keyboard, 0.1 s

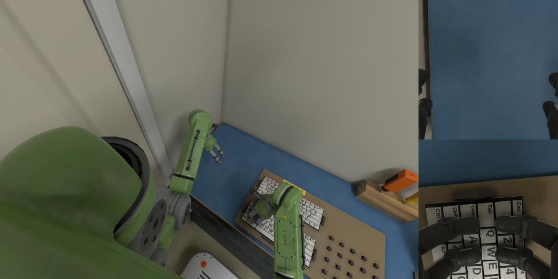R 208 765 240, -17 98 14, 64 0 77, 13, tips 18 -15 130, 18 14 130, -18 15 130, -18 -15 130. L -5 653 486, 12 98 17, 81 0 -58, 126, tips 18 74 147, 18 -74 147, -18 -74 147, -18 74 147. Base. Camera 787, 0 75 66, 100 0 0

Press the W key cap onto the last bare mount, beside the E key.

R> r1 z3
